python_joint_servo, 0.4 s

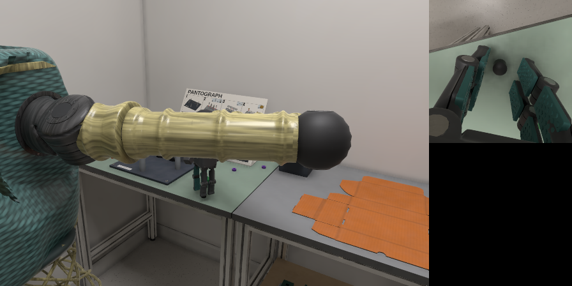R joints 123 82 45 140 -96 -79 -86, 456 -358 38, 1 0 -100, 60 80 1, 36. Torso joints 564. Base. Camera -447 -785 563, 86 37 -34, 41 -91 3
arm.servo_j([2.152, 1.427, 0.787, 2.442, -1.683, -1.372, -1.508])
arm.gripper.move(0.036)
torso.move(0.564)
base.move(0.000, 0.000, 0.000)

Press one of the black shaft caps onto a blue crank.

arm.servo_j([2.131, 1.417, 0.769, 2.437, -1.712, -1.345, -1.496])
